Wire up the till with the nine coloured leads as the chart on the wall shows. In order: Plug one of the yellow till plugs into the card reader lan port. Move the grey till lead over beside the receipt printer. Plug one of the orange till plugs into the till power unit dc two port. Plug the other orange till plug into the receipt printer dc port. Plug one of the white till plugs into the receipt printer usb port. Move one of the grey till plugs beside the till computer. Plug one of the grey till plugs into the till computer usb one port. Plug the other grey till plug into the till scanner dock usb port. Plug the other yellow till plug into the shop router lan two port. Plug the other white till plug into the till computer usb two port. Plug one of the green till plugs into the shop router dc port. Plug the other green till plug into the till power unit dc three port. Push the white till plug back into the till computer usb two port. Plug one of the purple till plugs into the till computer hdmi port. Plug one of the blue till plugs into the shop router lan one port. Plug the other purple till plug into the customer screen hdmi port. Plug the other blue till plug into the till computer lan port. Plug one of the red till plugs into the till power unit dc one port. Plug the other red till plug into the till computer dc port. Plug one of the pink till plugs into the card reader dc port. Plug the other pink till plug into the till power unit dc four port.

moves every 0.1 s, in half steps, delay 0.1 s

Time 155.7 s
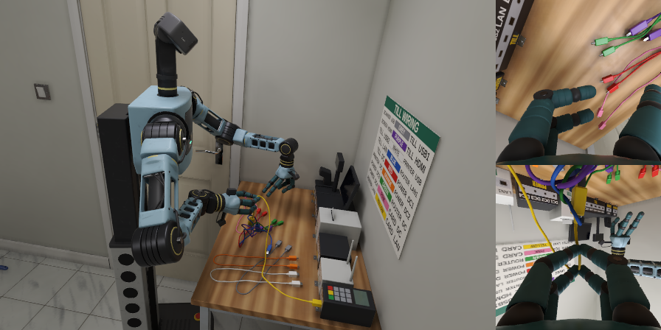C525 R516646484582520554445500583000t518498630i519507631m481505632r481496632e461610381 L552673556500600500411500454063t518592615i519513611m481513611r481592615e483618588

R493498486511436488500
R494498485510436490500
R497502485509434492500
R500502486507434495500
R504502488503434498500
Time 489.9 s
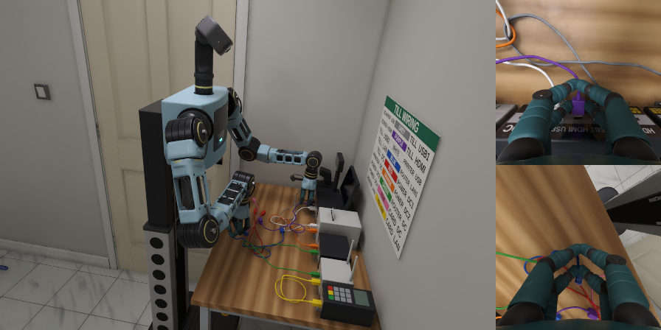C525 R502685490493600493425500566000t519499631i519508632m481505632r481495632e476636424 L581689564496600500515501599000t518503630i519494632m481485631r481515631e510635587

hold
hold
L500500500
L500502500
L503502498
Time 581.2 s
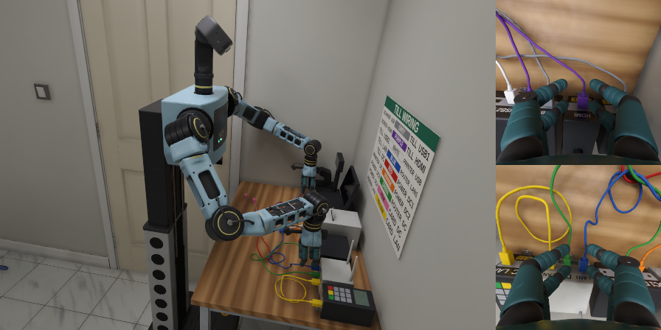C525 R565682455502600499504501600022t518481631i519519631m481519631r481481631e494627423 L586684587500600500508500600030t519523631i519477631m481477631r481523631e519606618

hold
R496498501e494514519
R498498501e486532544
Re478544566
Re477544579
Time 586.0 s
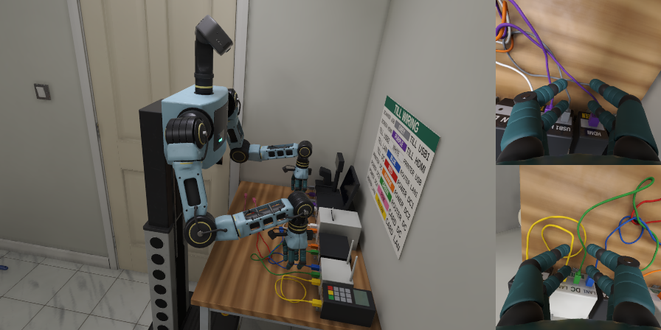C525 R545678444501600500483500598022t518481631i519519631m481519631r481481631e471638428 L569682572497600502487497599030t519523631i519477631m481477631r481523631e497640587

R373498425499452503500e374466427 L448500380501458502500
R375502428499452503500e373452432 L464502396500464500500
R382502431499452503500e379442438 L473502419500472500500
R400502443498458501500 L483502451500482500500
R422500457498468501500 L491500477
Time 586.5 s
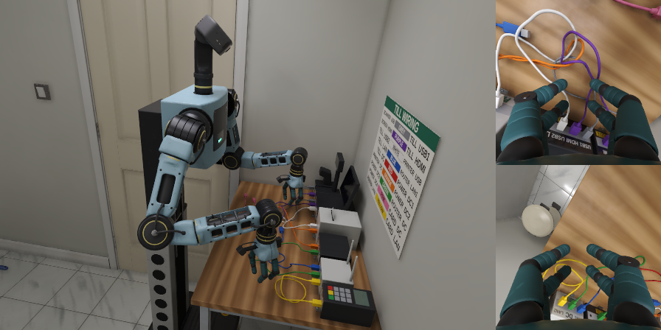C525 R521678429501600500451500587022t518481631i519519631m481519631r481481631e445629414 L562682552496600502464496593030t519523631i519477631m481477631r481523631e492643575

R451500475498480501500
hold
hold
L498500501
hold
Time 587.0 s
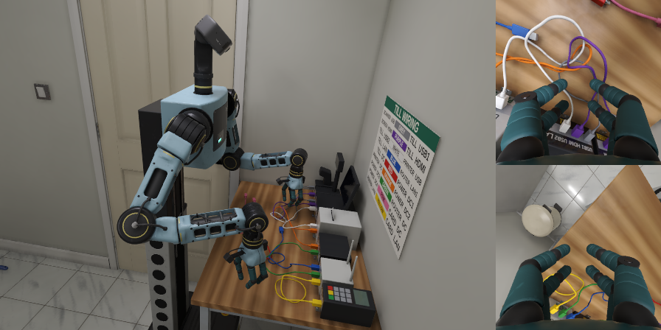C525 R515678426500600500444500583022t518481631i519519631m481519631r481481631e439625412 L562682551496600502462497593030t519523631i519477631m481477631r481523631e493643574

hold
hold
hold
L497498502
L495498503
hold
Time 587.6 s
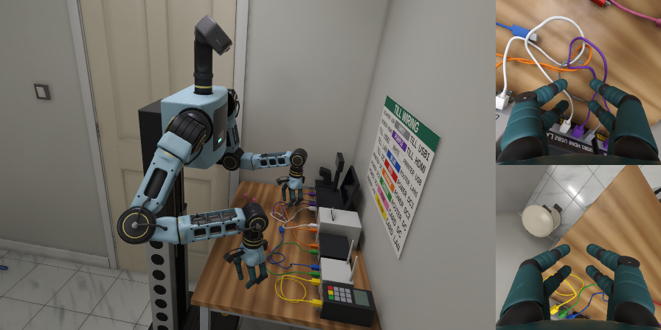C525 R515678426500600500444500583022t518481631i519519631m481519631r481481631e439625412 L561682551496600502463497593030t519523631i519477631m481477631r481523631e492643574

hold
hold
hold
Le505498511
L500498500e519492548
Le534482584
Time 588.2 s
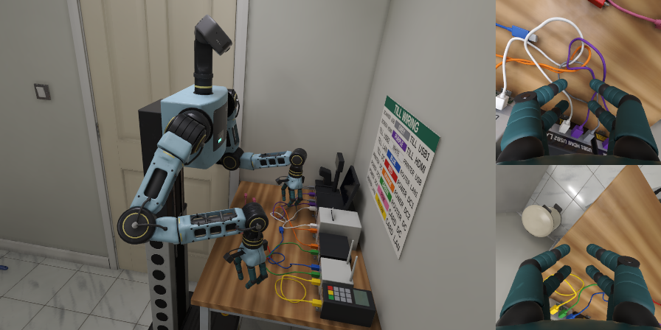C525 R515678426500600500444500583022t518481631i519519631m481519631r481481631e439625412 L561682551496600502463497593030t519523631i519477631m481477631r481523631e493643576

Le544470606
Le552458610
Le557448607
Le561438599
Le564430589
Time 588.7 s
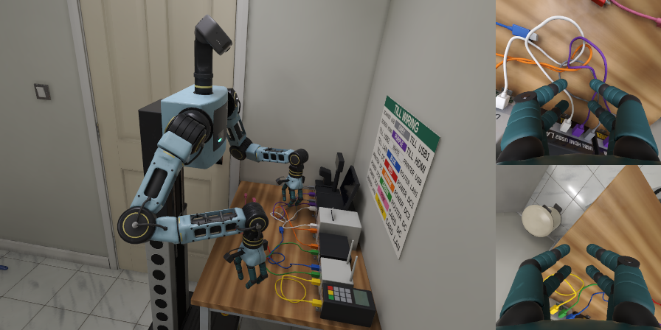C525 R515678426500600500444500583022t518481631i519519631m481519631r481481631e439625412 L561682551497600503463496593030t519523631i519477631m481477631r481523631e503635597

Le565424579
Le564418568
Le562416554
Le560414544
Le557416533
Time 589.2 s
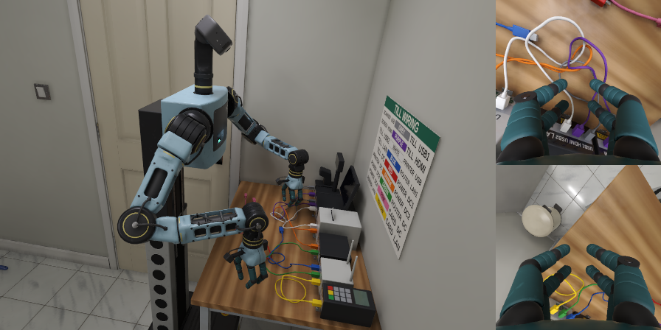C525 R515678426500600500444500583022t518481631i519519631m481519631r481481631e439624412 L561682551497600503463496593030t519523631i519477631m481477631r481523631e517619610

L496498501498494501500e552424522
L490496482497476499500e538454505
L483494458498454497500
L475492432497430495500
L468490412497412492500
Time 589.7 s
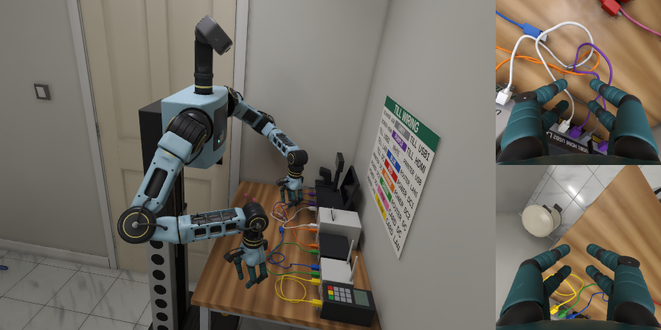C525 R515678426500600500444500583022t518481631i519519631m481519631r481481631e439625412 L559682546498600501444498583030t519523631i519477631m481477631r481523631e524611610

L467492399498400494500
L466496395498396497500
L466502392499394498500e508550417
L468508394499398498500e508542414
L471510406499410498500e506536421
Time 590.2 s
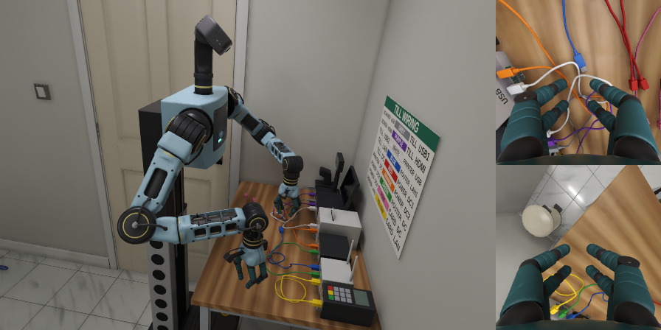C525 R515678426500600500444500583022t518481631i519519631m481519631r481481631e439624412 L553681524500600501403500525030t519523631i519477631m481477631r481523631e526621595

L476510424499428498500
L483506454497456499500
L491502480497478499500
hold
L498500501500498500500
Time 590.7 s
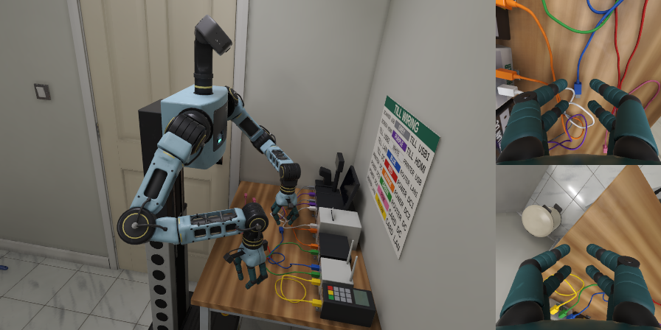C525 R515678426500600500444500583022t518481631i519519631m481519631r481481631e439625412 L550683514500600500400500492030t519523631i519477631m481477631r481523631e525625587

hold
hold
L498502501t500499500i500501500m500501500r500499500
L498520501t500498500i500504499m500505499r500495499
L498540501t500494499i500510498m500511497r500489497
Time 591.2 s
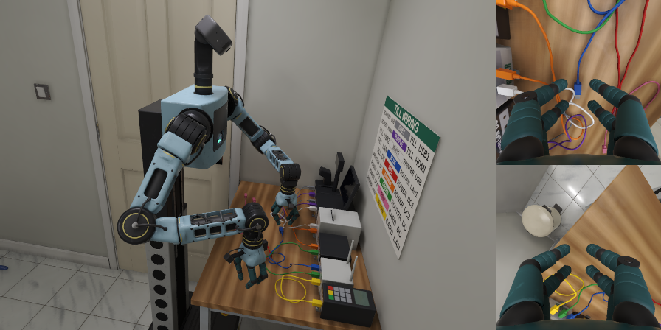C525 R515678426500600500444500583022t518481631i519519631m481519631r481481631e439625412 L550685514500600500400500492027t519522631i519479631m481480631r481520631e525625586

L500558500t500498500i500504500m500504499r500496499
L500566500t500501501i500498501m500497501r500503501
L499564498
L499556498t500501500
L498536501r500502500
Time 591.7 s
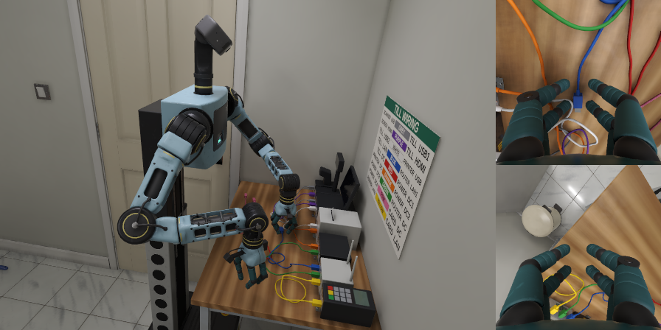C525 R515678426500600500444500583022t518481631i519519631m481519631r481481631e439625412 L550696514499600501400500492026t519522631i519479631m481479631r481520631e523628584

L498518501
hold
hold
hold
L498490501
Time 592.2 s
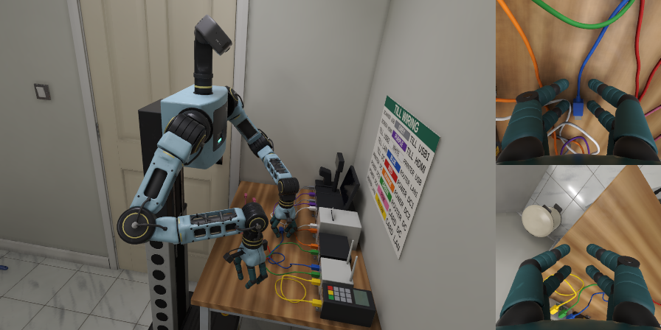C525 R515678426500600500444500583022t518481631i519519631m481519631r481481631e439625412 L550698514500600501400500492026t519521631i519479631m481478631r481521631e522628583

L497480499
L499472491
L500474486
L501488480
L501504480
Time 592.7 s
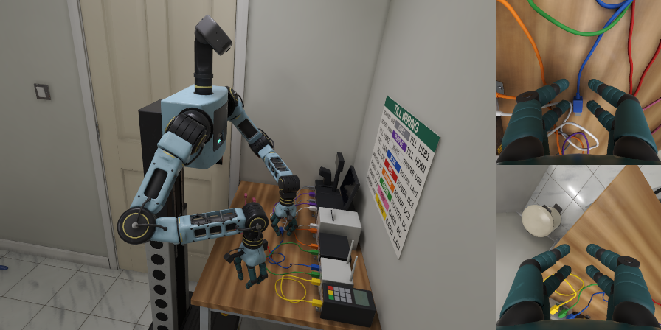C525 R515678426500600500444500583022t518481631i519519631m481519631r481481631e439625412 L550694511500600500400500492026t519521631i519479631m481478631r481521631e523628582

L499518488
L498524494
L498522504
L498514511
L498506518
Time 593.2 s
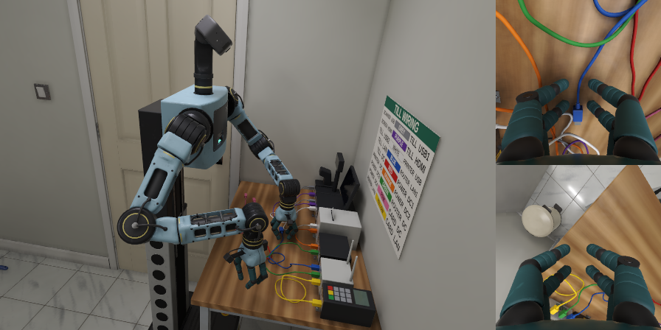C525 R515678426500600500444500583022t518481631i519519631m481519631r481481631e439625412 L550698510500600500400500492026t519521631i519479631m481478631r481521631e523629580

L498502521
L498500521
L496500519
hold
hold
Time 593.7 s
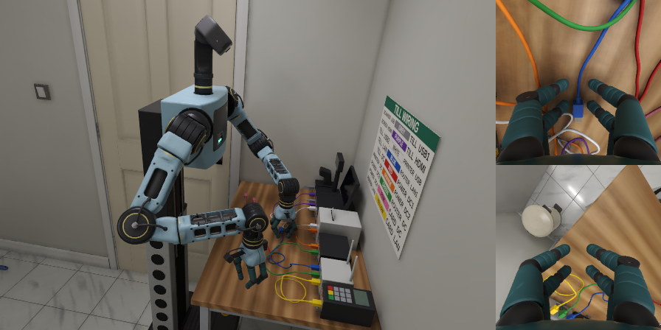C525 R515678426500600500444500583022t518481631i519519631m481519631r481481631e439625412 L550699514500600500400500492026t519521631i519479631m481479631r481521631e522629583

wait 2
Lt500495500i500505500m500506500r500495500
hold
Li500505500m500506500r500495500
Lt500495500i500505500m500506500r500495500
Li500505500m500506500r500495500
